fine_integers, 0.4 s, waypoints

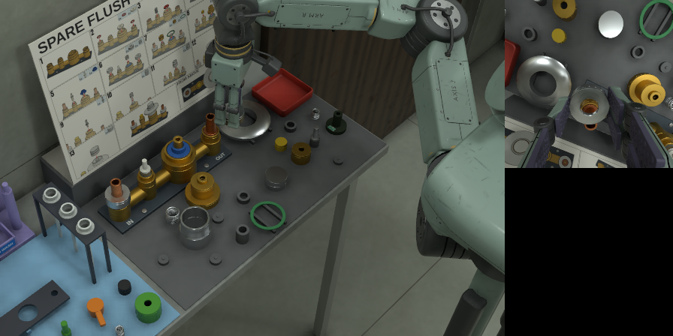R 686 52 134, -1 0 -100, -47 88 0, 43. Camera -95 815 1246, 45 -47 -76, -70 -72 4
68644,5220,13433,7548,-30443,-34,4331

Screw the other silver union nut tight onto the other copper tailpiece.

72095,7460,14439,11156,-29357,34,3367
